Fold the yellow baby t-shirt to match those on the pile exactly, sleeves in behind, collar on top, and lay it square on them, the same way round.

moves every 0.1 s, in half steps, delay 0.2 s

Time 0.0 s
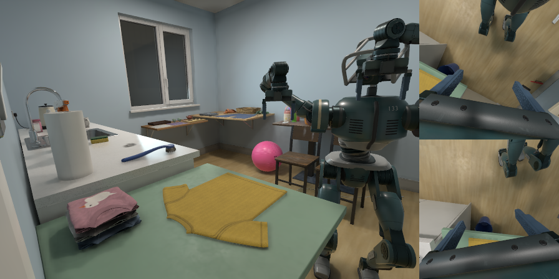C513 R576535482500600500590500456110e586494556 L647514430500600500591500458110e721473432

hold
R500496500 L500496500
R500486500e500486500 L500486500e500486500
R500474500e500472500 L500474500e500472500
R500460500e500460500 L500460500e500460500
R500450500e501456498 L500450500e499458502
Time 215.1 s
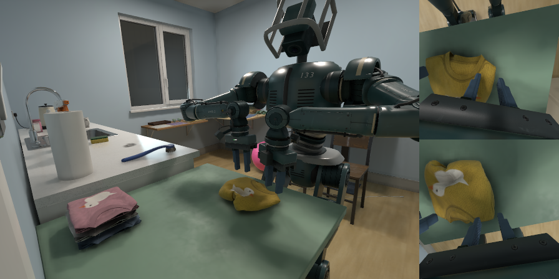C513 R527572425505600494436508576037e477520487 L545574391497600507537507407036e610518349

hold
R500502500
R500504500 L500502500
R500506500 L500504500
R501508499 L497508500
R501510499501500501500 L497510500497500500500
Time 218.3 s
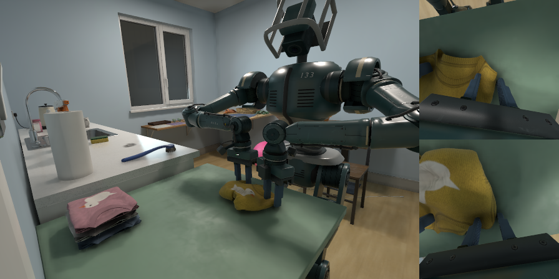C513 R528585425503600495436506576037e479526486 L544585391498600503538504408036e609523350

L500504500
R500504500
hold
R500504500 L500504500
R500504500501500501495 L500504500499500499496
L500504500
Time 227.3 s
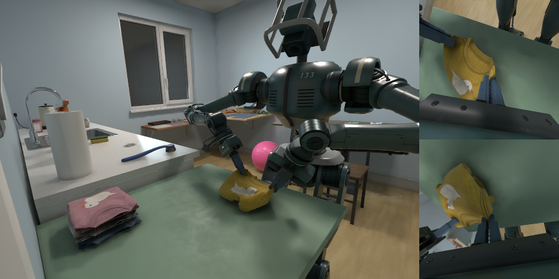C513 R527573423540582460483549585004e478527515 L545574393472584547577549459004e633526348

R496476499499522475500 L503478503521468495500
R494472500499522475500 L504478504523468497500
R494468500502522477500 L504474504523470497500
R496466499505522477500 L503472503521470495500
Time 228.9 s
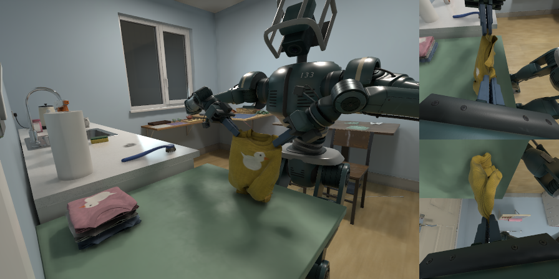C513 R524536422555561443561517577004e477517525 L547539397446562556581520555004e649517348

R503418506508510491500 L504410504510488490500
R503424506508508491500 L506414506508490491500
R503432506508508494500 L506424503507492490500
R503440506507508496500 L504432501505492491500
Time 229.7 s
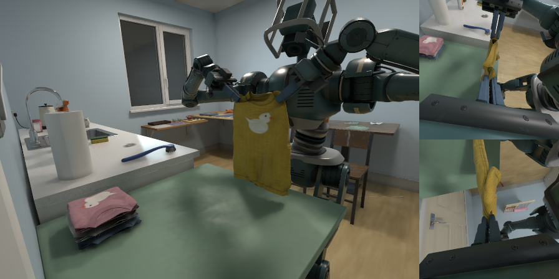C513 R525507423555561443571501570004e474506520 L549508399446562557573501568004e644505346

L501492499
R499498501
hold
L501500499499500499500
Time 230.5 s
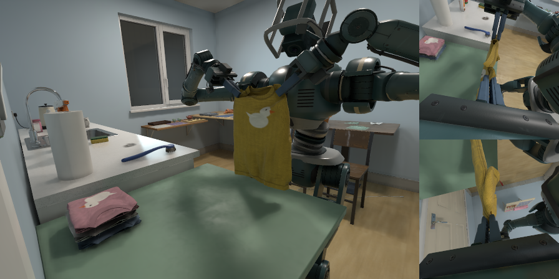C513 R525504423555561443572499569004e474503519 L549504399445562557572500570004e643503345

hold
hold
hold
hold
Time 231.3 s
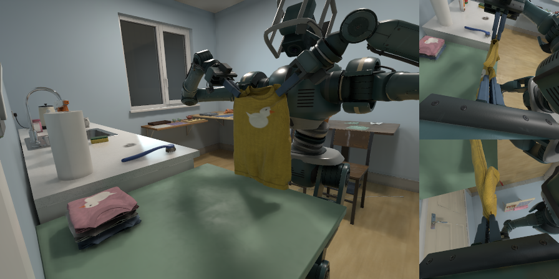C513 R525504423555561443572499569004e474503519 L549504399445562557572500570004e643503345

hold
hold
hold
hold
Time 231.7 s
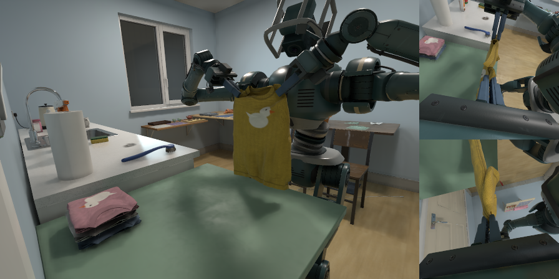C513 R525504423555561443572499569004e474503519 L549504399445562557572500570004e643503345

L501502501
R503500503 L504502504499502499500
R507500507501498501500 L509502508
R510502512 L512502511500502497500
R515504517503496500500 L514502514500504497500
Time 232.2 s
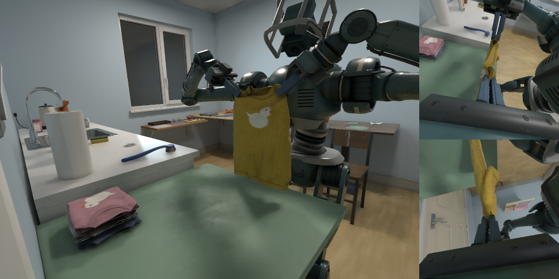C513 R526504424555561443572499569004e474503519 L549504400446562557572499569004e643503345

R517504519503496500500 L519504518500504497500
R520506522504494498500 L522506521501506496500
R525508523504494498500 L525508523501506496500
R525512526504494498500 L526510528501506496500e511496503
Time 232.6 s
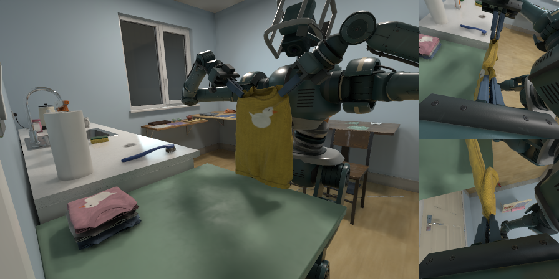C513 R529504427557562446570498571004e474503520 L552505403448562559573498568004e644503346

R526516528504494498500 L528514529504506496500e518496504
R528520529506492497500 L529520530503508494500
R529526530506492497500 L530526529504508493500
R529540530507492496500 L530540529504508493500
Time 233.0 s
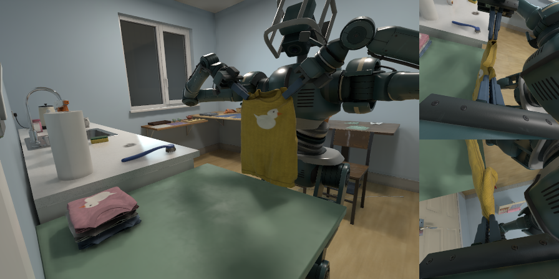C513 R535507432560562450567495574004e475504522 L557507409452562562576494565004e646503346

R528552529507494496500 L529552528504508493500
R520552522508496494500 L522552521505504491500
R507544513510502496500 L512544511505498491500
R491530497511510494500 L494532494507490490500
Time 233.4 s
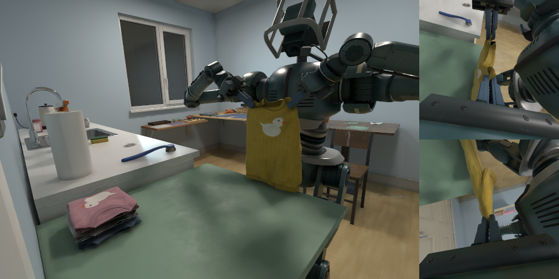C513 R541516438565562456563489577004e476507526 L563516415458562566579489560004e650505347

R478520485510516493500 L481522482505484489500
R467516474510520493500 L470516474505480489500
R462516470508520494500 L465516470505480491500
R462520467508520494500e498500496 L464518466505480491500
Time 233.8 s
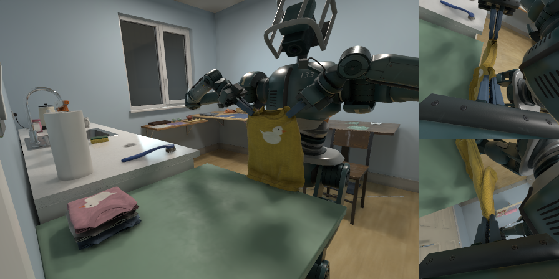C513 R539522437565562455568481571004e477509529 L562522414458562566573480565004e652508348

R462522467508518494500 L462522464505482491500
R460526464508518494500 L461526463505482491500
R457530461508518494500 L458530460505482491500
R457532459507518496500 L458534457506482494500
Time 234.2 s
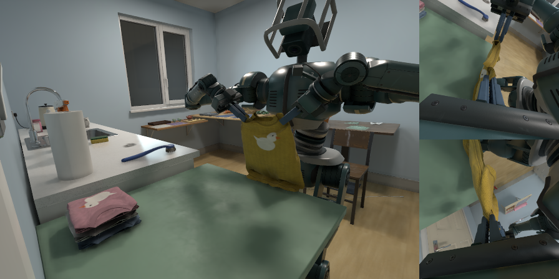C513 R531526430561562450576474560004e477510528 L554526407453562563562473573004e649509347

R455534457507516496500 L455536454506484494500
R455536457506516494500 L456538453504484493500
R455538457507518493500 L455536454505482491500e479506496
R457538459507516493500 L458536457505482491500
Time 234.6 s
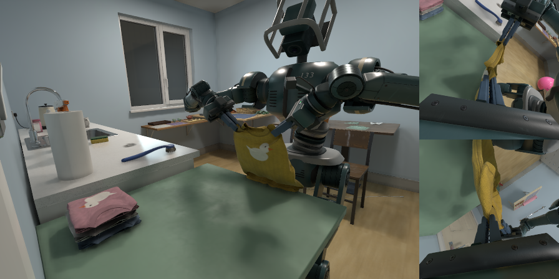C513 R522533421558562447581468549004e476513524 L545534398449562560552467579004e646513347

R458536460508514494500 L459536459507486493500
R459538461510514493500e496506472 L459540459508488491500
R459540461510514490500 L461542460510488490500
R458540463510512490500 L461542460510488490500
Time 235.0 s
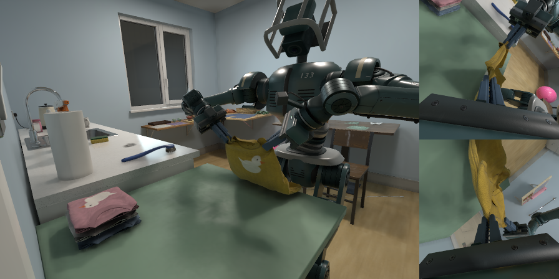C513 R513542413555562444584461539004e476517519 L536542390446562557541460582004e641515346

R461542463510512490500 L461542460510488490500
R462542464508512491500 L462542461510488490500
R464542466508512491500 L465540464507488490500
R462540467511510491500 L467540465507488490500
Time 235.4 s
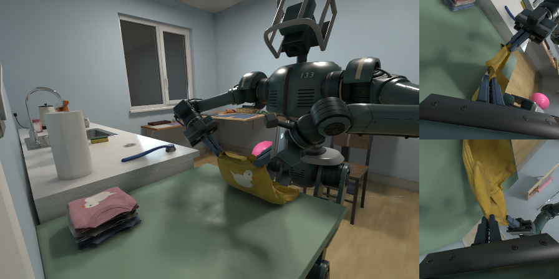C513 R505550405555562444583452528004e475520512 L528551382446562557531452582004e634519346

R465536467511512491500 L468538467510488490500
R468534470511514488500 L470536468511486488500
R470534471512514487500 L470534471511486488500
R470534474512514487500 L470532471512486487500
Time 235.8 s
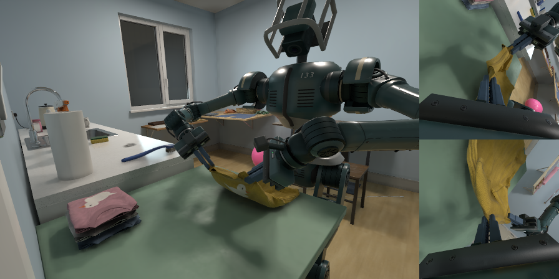C513 R498559398554562444581445518004e476524505 L521559375446562557521444580004e627523347

R471532472514514488500 L472532471512486487500
R472532474512514487500 L474532472512484487500
R474530475512514487500 L474532475512484487500
R475530477512516487500e505500469 L475530477512486487500
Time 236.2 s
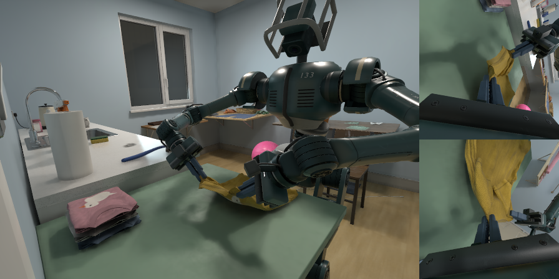C513 R492566392555562444577436505004e477527497 L515566369446562557507436577004e620525349

R475526477514516488500e506500467 L475528477512486487500
R477524478512514490500e509504470 L480526478511486486500
R480524481512514487500e511506469 L481524479511484486500
R481522482512514487500 L481522482512484487500
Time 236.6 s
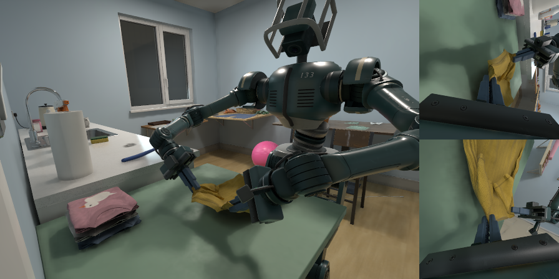C513 R486572387555562444570430491004e479528490 L510572364446562557493429570004e613528351

R483520483514516488500 L483520483512486487500
R484518485514514491500 L486520486510486487500
R486518486512514490500 L486516486508486486500
R488516489512514490500 L487514488510486487500
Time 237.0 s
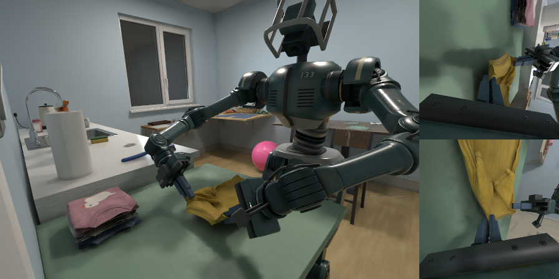C513 R483577384554562444562425477004e481529484 L506577360446562557479425563004e607529353

R490514490511512491500 L490512488508488488500
R490510493510510493500 L493512490507490490500
R493508493510510493500 L493510493507490490500
R493508493510510493500 L494508494507490490500
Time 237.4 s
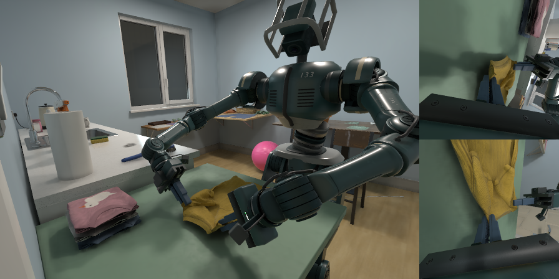C513 R480580382554563444555424466004e483529479 L504580358446564555467424556004e602529355

R494508494508508494500 L494506494505492491500
R496506496507506496500 L496504493504494493500
R497504497506506497500 L497504497504494496500
R497502497504504496500 L497504500503496497500
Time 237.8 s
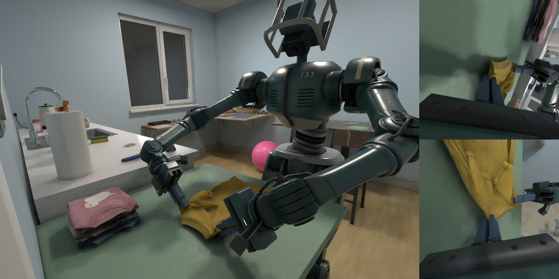C513 R479581380553564445549424458004e484529476 L503582357447565555459424550004e599529356

R499502499503504497500 L499504499503496497500
R499502499
R499502501503502500500 L500500497501498499500
R500500500501500499500
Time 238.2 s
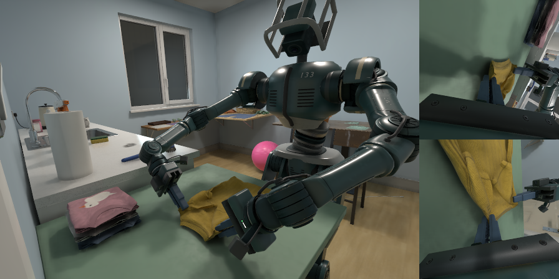C513 R479582380553565445546424454004e485529474 L502582356447565555456424547004e598529356

hold
hold
hold
hold
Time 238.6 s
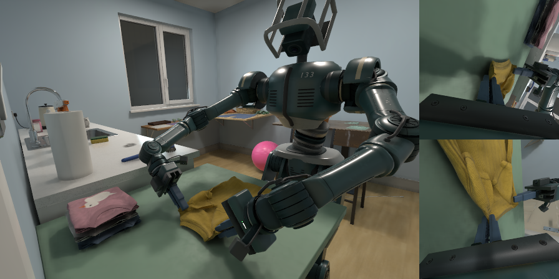C513 R478582380553565445545424454004e485529474 L502582356447565555455424547004e598529356

R500498500500500500512 L500498500500500500512
R500496500 L500496500
hold
R499498501
R497498503 L503500497
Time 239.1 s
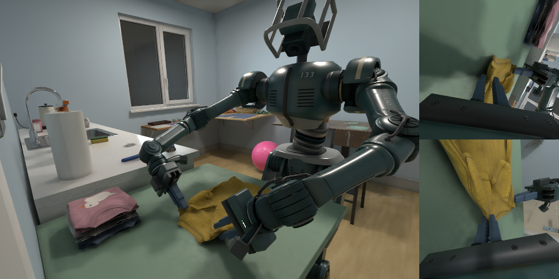C513 R478581380553565445545424454004e485529474 L502582356447565555455424547016e598528356

R494498506 L506500494
R490500510 L510500490
R485500516 L515500484
R479498522 L521496478
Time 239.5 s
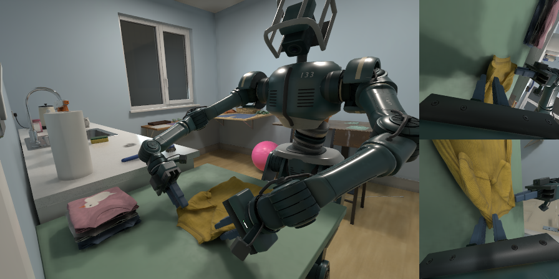C513 R478581381553565445545424454016e484529475 L503582355447565555455424547016e598528356

R475494523 L523494475
R475490523 L523488475
R481484523 L522484480
R488482522 L524482484
